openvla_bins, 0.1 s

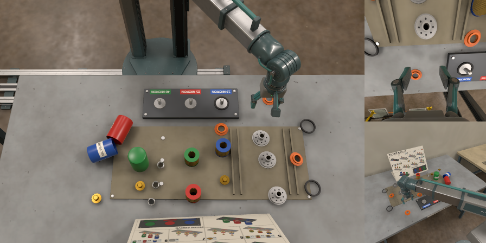R 276 -57 1228, -3 43 90, -100 -1 -2, 65. Base. Camera 1167, -2 -42 -91

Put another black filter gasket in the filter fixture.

145 132 125 128 127 128 173 128 128 128
